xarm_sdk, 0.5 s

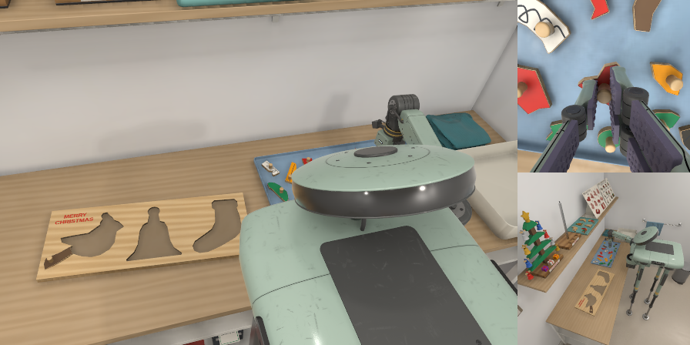R 610 -414 61, 0 0 -100, 21 -98 0, 11. Base. Camera -183 288 976, 66 -22 -72, -26 -96 6
arm.set_servo_cartesian([609.9, -414.3, 60.6, 179.9, 0.0, 12.3])
arm.set_gripper_position(76)
base.move(0.0, 0.0, 0.0)

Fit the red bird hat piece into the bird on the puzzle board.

arm.set_servo_cartesian([610.9, -313.4, 73.1, 179.9, 0.0, 16.4])
arm.set_gripper_position(58)
